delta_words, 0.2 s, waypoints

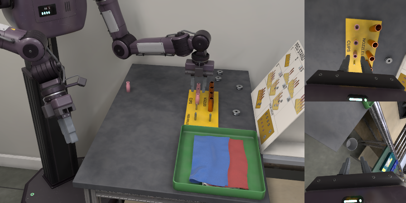R -235 601 812, 33 85 -42, 52 -53 -67, 31. L 184 690 1266, 0 100 0, 98 0 -18, 33. Base. Camera 1604, 0 51 86, 100 1 0

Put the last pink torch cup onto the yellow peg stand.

R right 0 tipaway 0 L left 17 away 4 tipaway 0 B500500500
